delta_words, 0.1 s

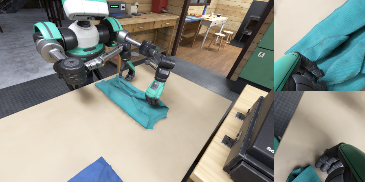R -44 506 811, -36 91 -22, 79 42 45, 34, tips 15 22 124, 21 71 125, 4 72 125, -13 72 122, -28 74 109. L 132 491 571, 24 94 24, 63 -34 70, 0, tips 18 -45 122, 23 -58 127, 3 -52 124, -13 -49 122, -28 -51 109. Base. Camera 1331, 6 61 79, 100 -9 0

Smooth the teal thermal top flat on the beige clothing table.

R left 1 tipaway 0 close 1t501502499i500498499m500499500r500496500l500496500 L right 0t502474485i497524490m501507496r500500500l500500500 B500500500
